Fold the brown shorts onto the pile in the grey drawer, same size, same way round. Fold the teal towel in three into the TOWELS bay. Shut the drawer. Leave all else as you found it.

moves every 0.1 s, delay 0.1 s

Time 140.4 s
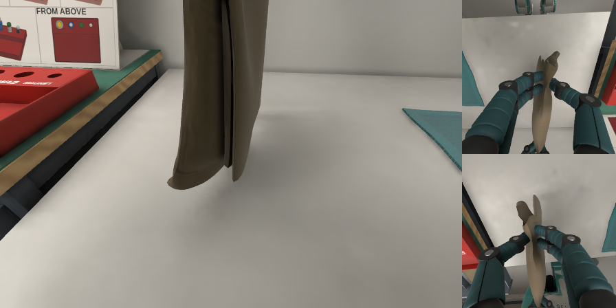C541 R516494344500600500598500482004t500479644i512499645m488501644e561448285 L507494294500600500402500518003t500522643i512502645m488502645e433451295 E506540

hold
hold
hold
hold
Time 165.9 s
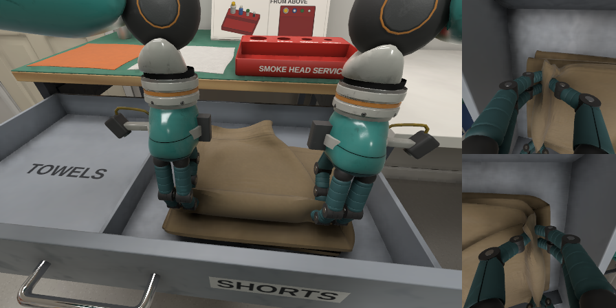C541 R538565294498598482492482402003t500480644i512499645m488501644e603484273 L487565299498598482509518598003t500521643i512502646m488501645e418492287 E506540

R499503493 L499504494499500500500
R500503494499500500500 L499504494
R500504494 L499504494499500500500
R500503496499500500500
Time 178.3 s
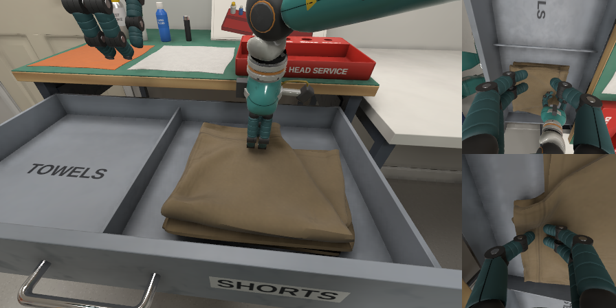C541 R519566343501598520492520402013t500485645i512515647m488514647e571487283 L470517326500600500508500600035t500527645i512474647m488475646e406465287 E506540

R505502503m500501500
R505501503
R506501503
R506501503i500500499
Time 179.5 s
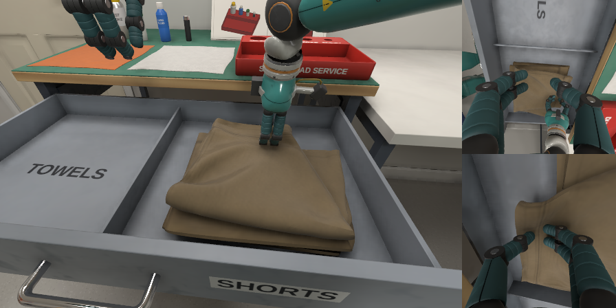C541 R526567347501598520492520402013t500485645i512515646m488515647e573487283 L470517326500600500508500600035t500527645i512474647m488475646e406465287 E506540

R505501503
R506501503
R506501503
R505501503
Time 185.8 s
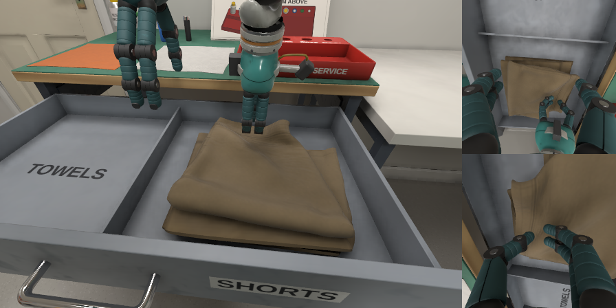C541 R516555342502598521491521403014t500484645i512515647m488515647e573479285 L480531329500600500508500600121t500570645i512433647m488432647e415472291 E506540

R512494488497500501500 L505509500
R513495487496500501500 L504508500
R514495487496500500500 L505508500
R514495487497500500500 L505508500
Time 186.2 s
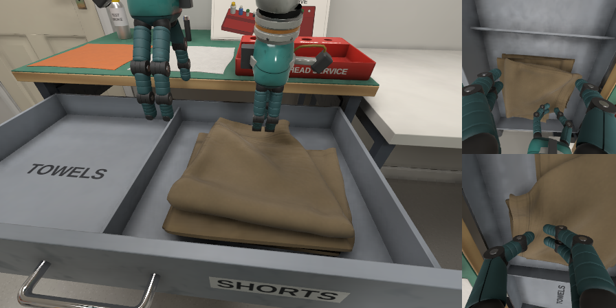C541 R521552337501599516491516402014t500484645i512515647m488515647e580477284 L482535329500600500508500600120t500569645i512433646m488432647e417474291 E506540

R513495487497500500500 L504508500
R513495487497500500500 L504508500
R513495487497500500500 L505508501
R514495487496500501500 L505508500
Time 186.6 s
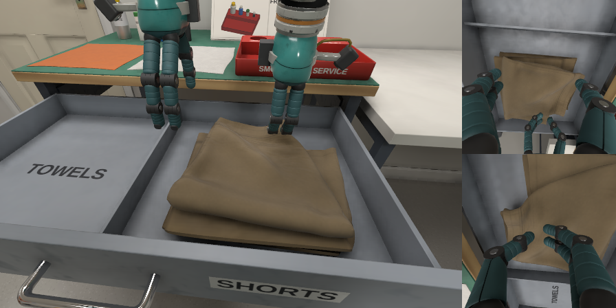C541 R527550331501599512491513401014t500484645i512515647m488515647e588475282 L485538329500600500509500600120t500569645i512433646m488432647e419476292 E506540

R514495487496500501500 L504507500
R514495487497500500500 L504507500
R513495487497500500500 L505508500
R513495487496500500500 L505508500
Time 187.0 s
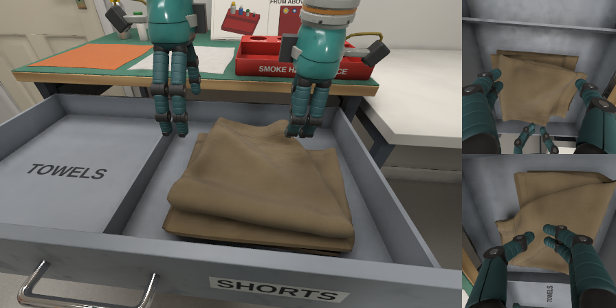C541 R533547325501600508491508401014t500484645i512515647m488515647e595473279 L486541329500600500509500600120t500569645i512433646m488432647e421478292 E506540

R514495488496500500500 L505508500
R514495487497500500500 L504508500
R513496488497500500500 L504507500
R510496490497500500500 L504506500
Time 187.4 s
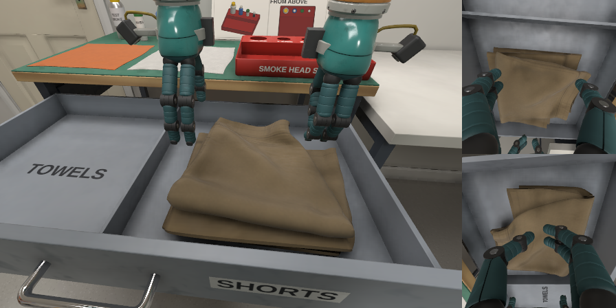C541 R540545319501600503491503400014t500484645i512515647m488515647e601472276 L488545329500600500509500600120t500569645i512433646m488432647e423480292 E506540

R507497493 L502504501
L501502501
hold
hold
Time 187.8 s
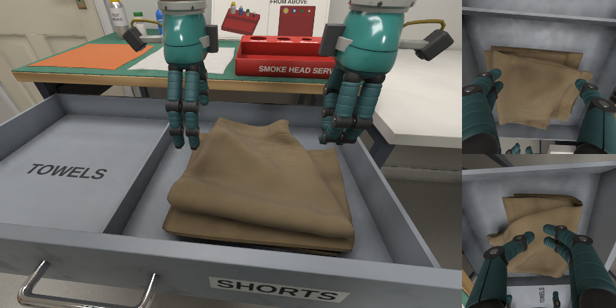C541 R542544317500600501491501400014t500484645i512515647m488515647e603471275 L490546329500600500509500600120t500569645i512433646m488432647e424481292 E506540

L500501500
L501505500499502500500
L502511501499503500500
L503517502499504500500
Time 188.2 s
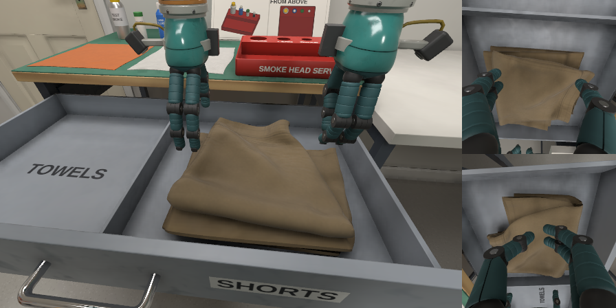C541 R542544317500600501491501400014t500484645i512515647m488515647e603471275 L490549330500600499511501599120t500569645i512433646m488432647e425482292 E506540

L504521503498505500500
L505523503498505500500
L506523503498505500500
L504518503499504500500
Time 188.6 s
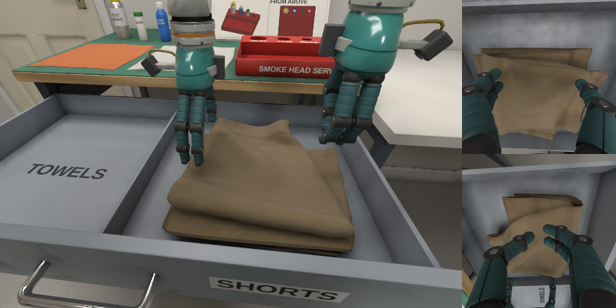C541 R542544317500600501491501400014t500484645i512515647m488515647e603471275 L492558331499600496518504598120t500569645i512433646m488432647e430487292 E506540

L502513502499503500500
L501507501500502500500
hold
hold
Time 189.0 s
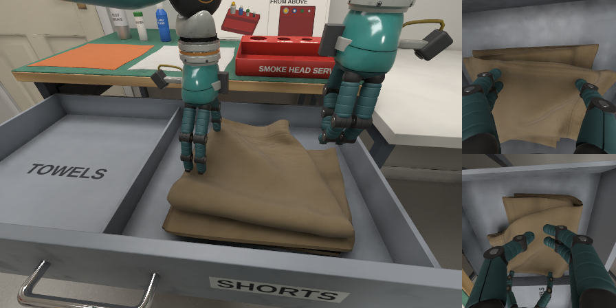C541 R542544317500600501491501400014t500484645i512515647m488515647e603471275 L493562331499600496522504598120t500569645i512433646m488432647e432489292 E506540

hold
L500500500
L500502500
L500504500
L501505500
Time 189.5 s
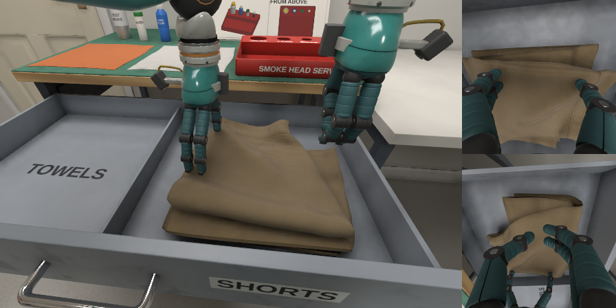C541 R542544317500600501491501400014t500484645i512515647m488515647e603471275 L493563331499600496522504598120t500569645i512433646m488432647e432489292 E506540

L501504500
L500504500
L500505500
L500505500
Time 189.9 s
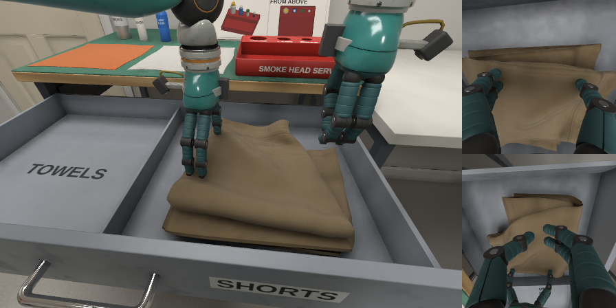C541 R542544317500600501491501400014t500484645i512515647m488515647e603471275 L493565332499600496522504598120t500569645i512432646m488432647e433491292 E506540

L500504500
L500504500
L500505500
L500505500
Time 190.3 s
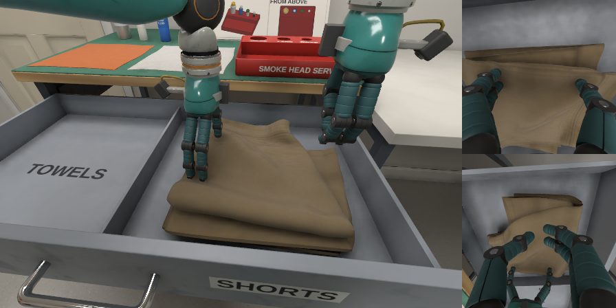C541 R542544317500600501491501400014t500484645i512515647m488515647e603471275 L493566332499600496522504598120t500569645i512432646m488432647e433491292 E506540

L500505500
L500505500
L501505500
L500499500
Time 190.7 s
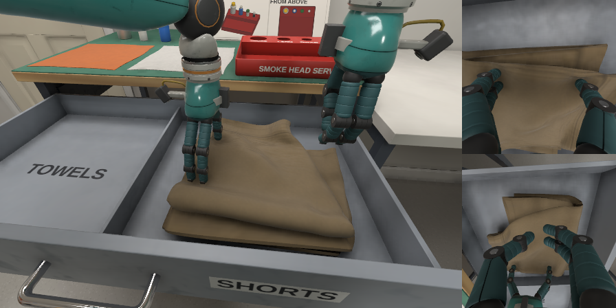C541 R542544317500600501491501400014t500484645i512515647m488515647e603471276 L493568332499600496522504598120t500569645i512432646m488432647e433492291 E506540

hold
hold
Lm500501499
hold
hold
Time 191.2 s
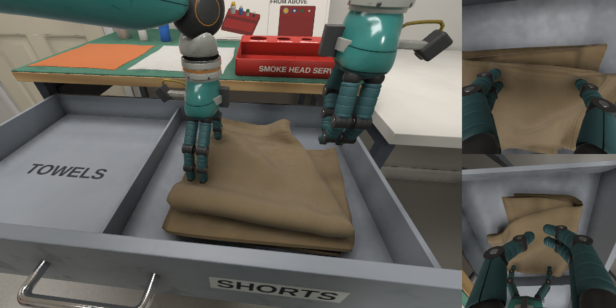C541 R542544317500600501491501400014t500484645i512515647m488515647e603471276 L493568332499600496522504598120t500569645i512432646m488432646e433492291 E506540

L500501500t500501501
Lm500500501
hold
L499500499500499500500
L498501498499498500500
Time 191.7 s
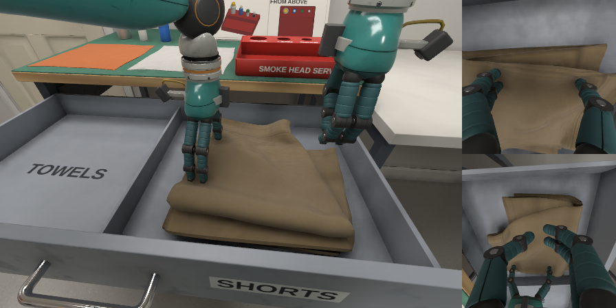C541 R542544317500600501491501400014t500484645i512515647m488515647e603471276 L493568331499600496521504598120t500569646i512432646m488432647e433492291 E506540

L497501496499498500500
L496500495500497500500t500499499
L495500494500497500500
L495501494500497500500m500499499
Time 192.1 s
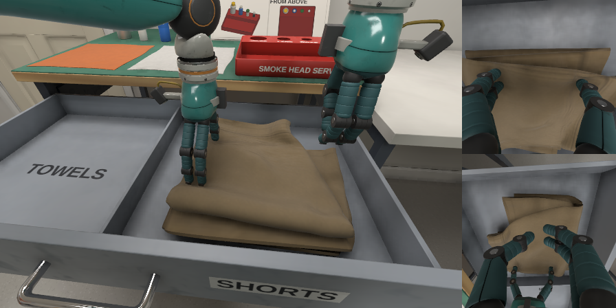C541 R542544317500600501491501400014t500484645i512515647m488515647e603471275 L491568330500600496518504598121t500570645i512432646m488433647e431492291 E506540

L496501495500497501500
L496500495500497501500
L496500494500497500500t500498501
L496500494499497500500m500499500
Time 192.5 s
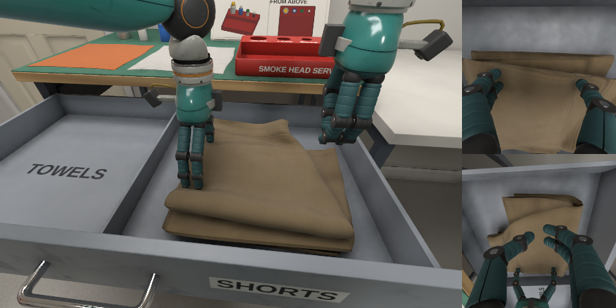C541 R542544317500600501491501400014t500484645i512515647m488515647e603471275 L489568327499600496513504599120t500570645i512432646m488432646e427493290 E506540

L496500494499497500500m500499500
L495500495500497500500
L496501495500497500500
L496501494500497500500
